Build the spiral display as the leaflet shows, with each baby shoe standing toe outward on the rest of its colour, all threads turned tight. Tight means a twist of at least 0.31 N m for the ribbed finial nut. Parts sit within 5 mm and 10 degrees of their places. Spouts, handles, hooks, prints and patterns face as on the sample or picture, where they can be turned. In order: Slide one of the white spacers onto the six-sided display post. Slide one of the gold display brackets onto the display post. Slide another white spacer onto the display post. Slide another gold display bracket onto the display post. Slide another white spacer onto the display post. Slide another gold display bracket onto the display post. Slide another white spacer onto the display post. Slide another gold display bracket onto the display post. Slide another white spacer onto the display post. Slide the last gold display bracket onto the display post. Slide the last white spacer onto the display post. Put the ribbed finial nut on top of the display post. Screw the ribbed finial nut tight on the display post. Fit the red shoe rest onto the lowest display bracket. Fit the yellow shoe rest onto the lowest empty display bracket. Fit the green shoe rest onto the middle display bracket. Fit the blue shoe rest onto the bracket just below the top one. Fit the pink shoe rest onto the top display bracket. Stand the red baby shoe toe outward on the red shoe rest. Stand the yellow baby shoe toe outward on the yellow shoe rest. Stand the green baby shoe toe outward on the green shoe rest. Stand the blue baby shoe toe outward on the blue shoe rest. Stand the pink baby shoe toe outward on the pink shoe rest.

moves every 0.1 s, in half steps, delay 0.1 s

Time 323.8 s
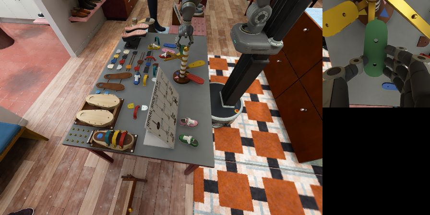C556 R549665510500600500401500514035t500470676i530526678m500529678r470529678e613522514

hold
R502502499
hold
hold
R501508502
R501512502498500501500
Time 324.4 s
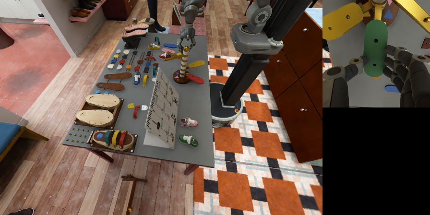C556 R550665510500600500401500514035t500470676i530526678m500529678r470529678e613523514

R500514500
R500514500
R500512500
R500512500
hold
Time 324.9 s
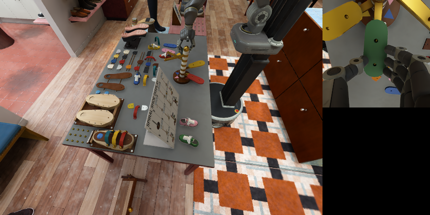C556 R550669510500600500401500514035t500470676i530526678m500529678r470529678e611524515

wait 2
Rr500490497
Rt500512496i500496498m500494498r500493498
Rt500503498i500502499m500499499r500499499
Rt500496500i500506500m500503500r500503500
Rt500495500i500506501m500504500r500504500
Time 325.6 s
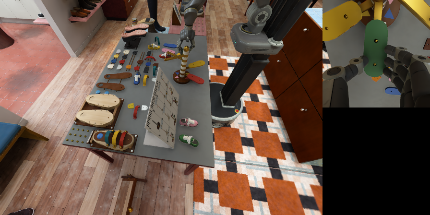C556 R550669510500600500401500514036t500470675i530528677m500530678r470529678e611524515

Rt500494500r500504500
Rt500497500r500502500
hold
R500500500
R499480503500498500500
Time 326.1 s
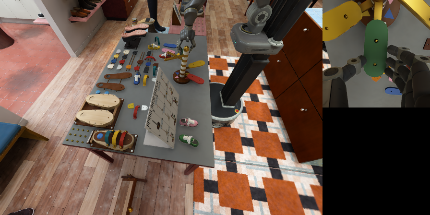C556 R550668510500600500401500514044t500465676i530533678m500533678r470533678e611524515

R498464511500494500500
R488474541500482500500
R477496569500468500500
R469514587500460500500
R469522591500456500500
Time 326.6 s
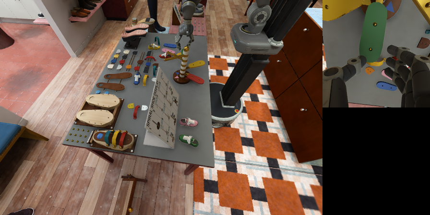C556 R546664524500600499400500491044t500465676i530533678m500533678r470533678e612524522

R469524591500454500500
R469526593500456500500
R469528593502456499500
R469530591503456501500
R470530589501456502500
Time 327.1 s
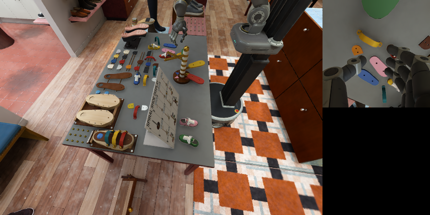C556 R536672552500600500416500446044t500465676i530533678m500533678r470533678e604533538

R470532591501456502500
R470534591501458502500
R469536587500458500500
R469540587501458502500
R469544587501458502500
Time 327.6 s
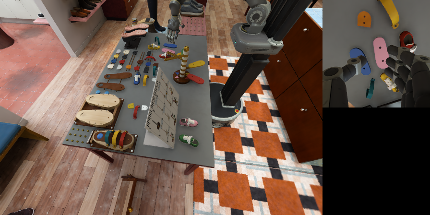C556 R528680574500600499441500419044t500465676i530533678m500533678r470533678e599548556

R471546586501458502500
R471548582501460502500
R477544569503468501500
R484534549503476501500
R491518523501486502500
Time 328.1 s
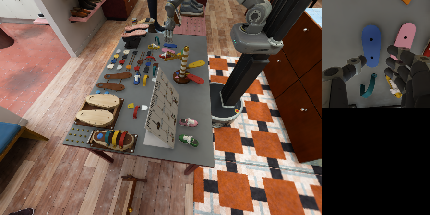C556 R522692594501600499471500404044t500465676i530533678m500533678r470533678e595565568

hold
R500502500
hold
R500506500
R498526501502502499500
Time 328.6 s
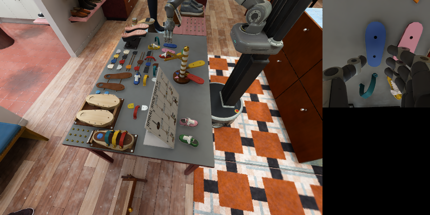C556 R521693595500600499473500404044t500465676i530533678m500533678r470533678e595566568

R498548501503502501500
R498554501
R502546499
R500534500
R500524500
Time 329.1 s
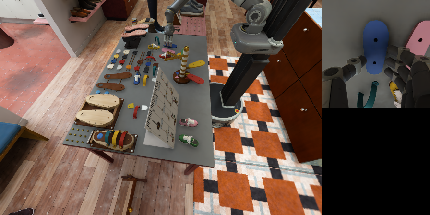C556 R521705595500600500472500404044t500465676i530533678m500533678r470533678e592574569

R500514500
hold
hold
Rt500504500i500495500m500496500r500495500
Rt500511500i500488500m500488500r500488500
Rt500502500i500499500m500499500r500499500
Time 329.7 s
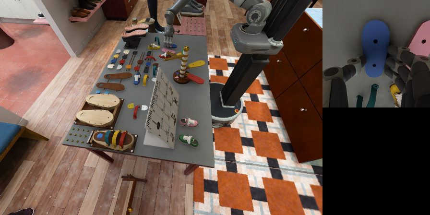C556 R521706595499600501472500404041t500466676i530531679m500531678r470530678e592575569

Rt500506499i500495499m500497499r500497499
Rt500506498i500496498m500499499r500499499
Rt500508498i500494499m500496499r500496499
Rt500508498r500496499
Rt500508498m500497500
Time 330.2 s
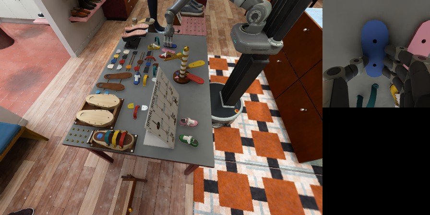C556 R521706595500600501472500404032t500471676i530527678m500526677r470525677e592575569

Rt500509498i500494499
R500500500t500510497m500496499r500497499
R501480497500502500500t500511497i500493498
R501454491500508500500
R503436475500526500500t500512496i500492498m500495498r500495499
R506434459500546500500
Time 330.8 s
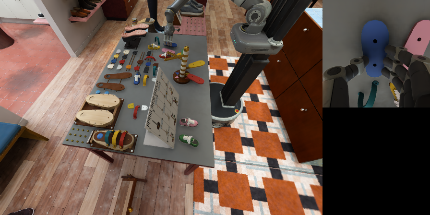C556 R522697593499600500463500407031t500471676i530527678m500526678r470525677e594567567

R507438450500556500500t500513496i500491498m500494499
R505444447500558500500t500514495m500493498r500494498
R505448447499560498500
R507452446499560498500t500516495i500490497r500493498
R506454444498560501500
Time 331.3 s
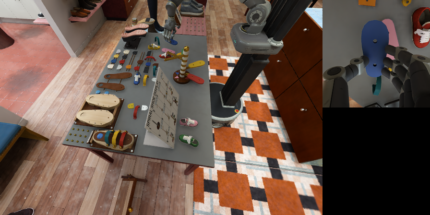C556 R523681578500600501419500441031t500471676i530527679m500526678r470525678e595550553

R506456444498562501500
R507460446499562498500
R506462444499562498500
R506462444500562500500
R509464445500562500500
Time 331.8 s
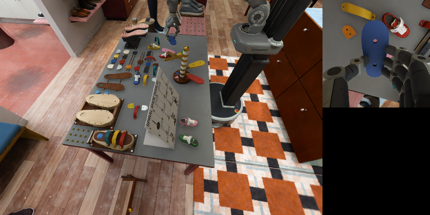C556 R525670564500600501400500492031t500471676i530527679m500526678r470525678e598539538

R509466445498562501500
R506468444498562501500
R506468444499562498500
R508470443499562498500
R506472444500562500500
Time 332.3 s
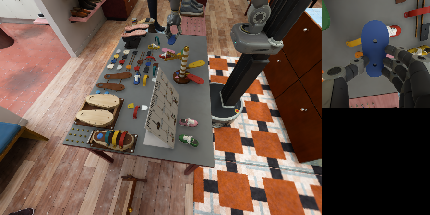C556 R527660549500600501414499550031t500471676i530527679m500526678r470525678e602531524

R508474443500564500500
R506474444500564500500
R506474444498562501500
R506476444498562501500
R509476445500564500500
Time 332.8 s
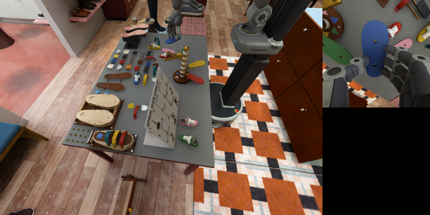C556 R529651532499600501464499593031t500471676i530527679m500526678r470525678e607526512

R508478443500564500500
R506478442500564500500
R506480444500562500500
R508482443500562500500e527486475
R508482443498564501500
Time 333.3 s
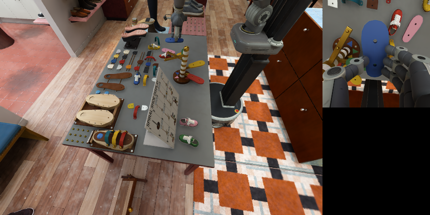C556 R532644515499600501525499597031t500471676i530528679m500526678r470525678e613523502

R508482448498562501500
R506486455500552500500
R504492466500538500500
R502498482500520500500
hold
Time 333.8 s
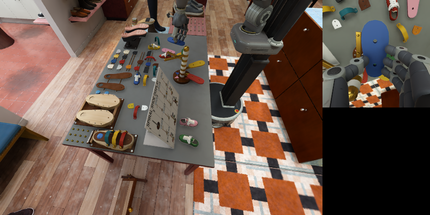C556 R533641505499600501562500578031t500471676i530527679m500526678r470525678e617521497

hold
R491516488
R482530475497500499500
R471546464497502499500
R467554459
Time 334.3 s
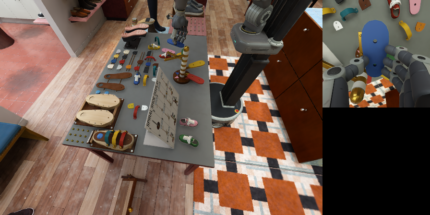C556 R530645501500600500563500577031t500471676i530528679m500526678r470525678e611525494

R472548461500502500500
R480534471
R491520486
R497508497
hold
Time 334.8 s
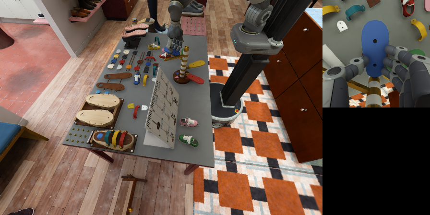C556 R525654494501600500564500577031t500471676i530527679m500526678r470525678e605531490

hold
R501504502498502501500
R501508504
R501512504501502502500
R502514499
